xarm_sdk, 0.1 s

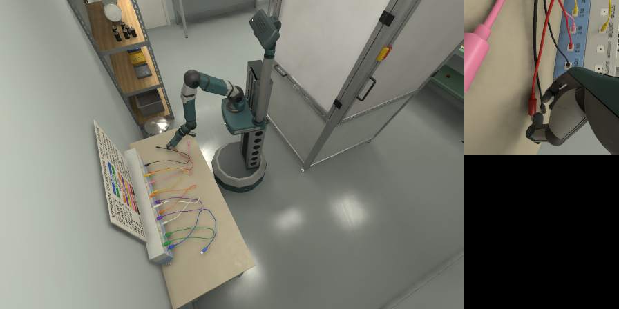R 571 87 16, 61 -39 -69, 58 82 4, 13, tips 17 27 106, 17 67 107, 6 43 74. Base. Camera 350 1069 1283, -13 -52 -84, -97 24 1
arm.set_servo_cartesian([571.1, 86.9, 15.6, 176.3, 46.4, 142.0])
arm.set_gripper_position(112)
arm.move_thumb(17.2, 27.5, 105.8)
arm.move_index(17.3, 66.9, 107.0)
arm.move_middle(6.3, 43.4, 73.8)
base.move(0.0, 0.0, 0.0)

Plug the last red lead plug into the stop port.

arm.set_servo_cartesian([571.2, 87.0, 5.6, 176.0, 46.7, 141.7])
arm.set_gripper_position(97)
arm.move_thumb(17.1, 27.5, 106.8)
arm.move_index(17.3, 65.9, 108.0)
arm.move_middle(6.3, 43.4, 74.8)
